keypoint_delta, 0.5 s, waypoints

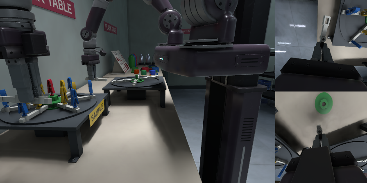R -251 157 877, -2 100 -1, 33 1 94, 10. L -221 87 318, 1 100 0, 21 0 98, 11. Base. Camera 291, -1 27 96, 100 3 0

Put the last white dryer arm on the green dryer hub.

R619480588502500513503500491 L500499500497499490502499511 B500500500
